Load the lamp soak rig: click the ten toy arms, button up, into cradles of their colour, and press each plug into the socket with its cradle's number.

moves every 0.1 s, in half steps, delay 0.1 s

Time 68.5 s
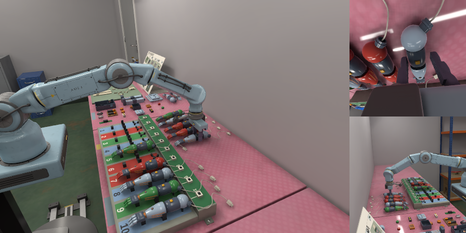C526 R522622459500600500539500408043e448540441

hold
hold
R501500501500500500460
R501500501500500500460
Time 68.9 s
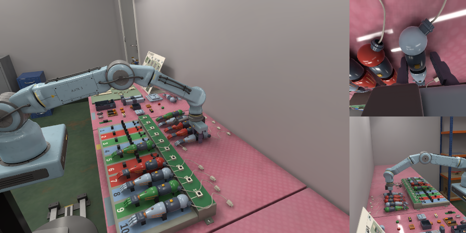C526 R522624459500600500539500408043e449541441

R500500500500500500460
R499498499500500500465
hold
hold
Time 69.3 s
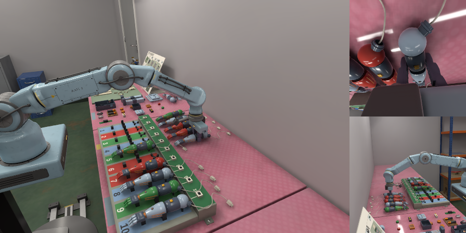C526 R522624459500600500539500408031e449541441

hold
hold
R501482501
R500458500
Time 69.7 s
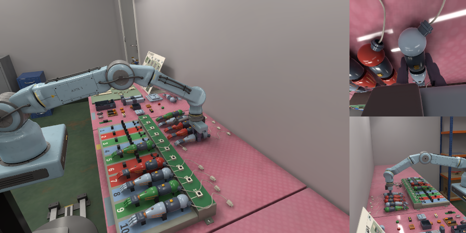C526 R522623459500600500539500408030e449541441

R497430500
R490418504
R459432517499500501500
R427460528497500503500
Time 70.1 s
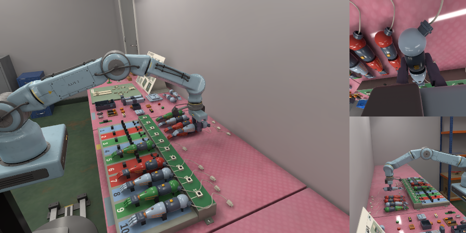C526 R520608460500600500539500408030e446532441

R407482522497500503500
R402496505497500503500
R403502482
R402506466
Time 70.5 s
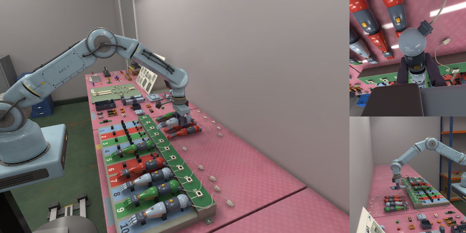C526 R500605463499600498539499408030e436512444

R401506456
R404506457
R402506455
R402506455
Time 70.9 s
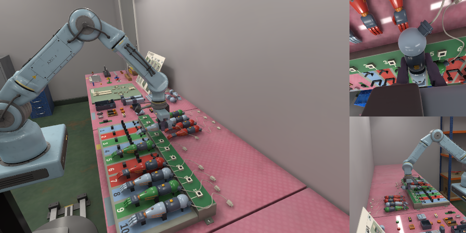C526 R478606455499600498539499408030e426497440

R406506457
R412506460
R429506468
R452504479
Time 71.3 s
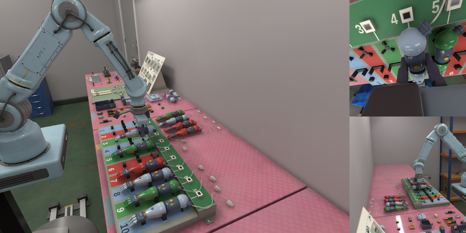C526 R458608446499600498539499408030e418488436

R476502489
R493500496
hold
R500500500
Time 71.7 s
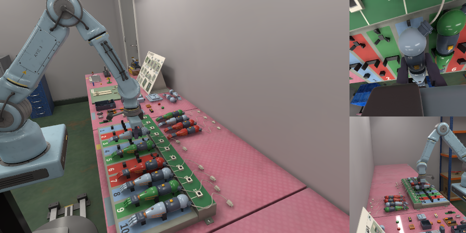C526 R453608444498600498539499408030e415486435

hold
hold
hold
hold
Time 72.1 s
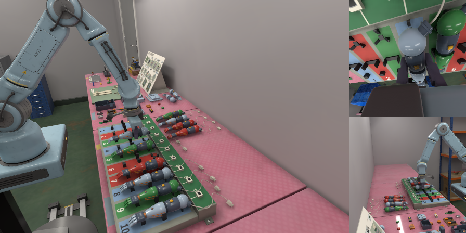C526 R453608444498600498539499408030e415486435

hold
R500514500500500503500
R501528501
R501536501
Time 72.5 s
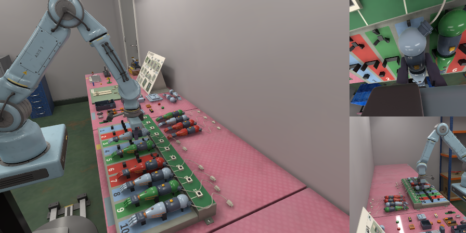C526 R453610444497600498539499408030e416487435

R500536500
R500530500
R500524500
hold
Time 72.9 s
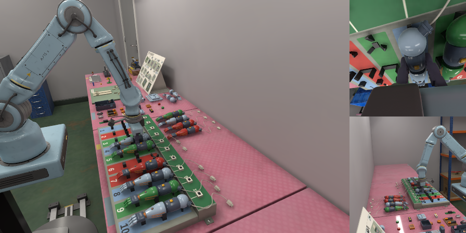C526 R453616444498600498539499408030e421491437

hold
R500508500
R500498500
R500496500
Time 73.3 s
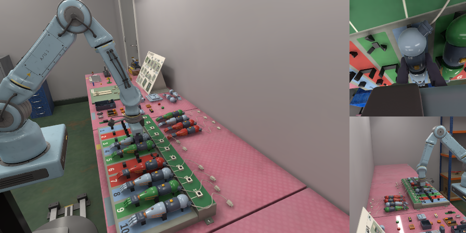C526 R454616444498600498539499408030e421491437

hold
R500496500500500500500
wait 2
R500498500
R500502500500500500510
hold
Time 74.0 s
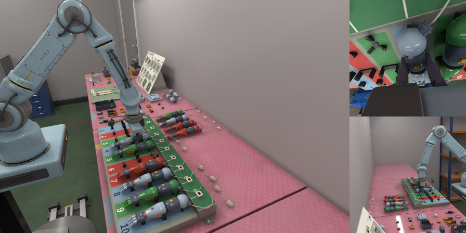C526 R454616444498600498539499408031e421491437

hold
hold
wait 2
R498498504
R497494508500500500503
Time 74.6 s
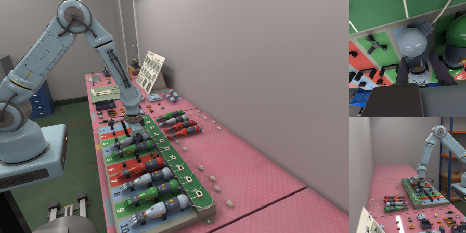C526 R453616444498600498539499408041e421491437

R497482506
R500466503500500500507
R506446503
R517436509
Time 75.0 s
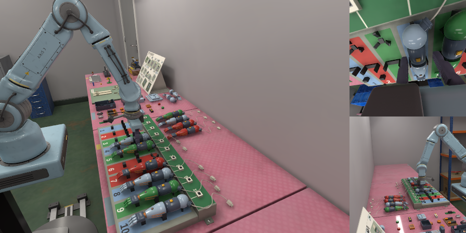C526 R453610445498600498539499408048e418488437

R545454524
R573480539
R585498546500498500500
R588502546
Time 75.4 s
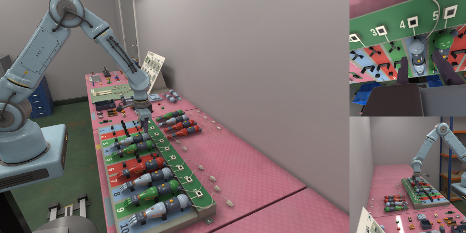C526 R465602451498600498539499408048e416487437

R586504547501500499500
R588504549
R586506547501500499500
R587510545
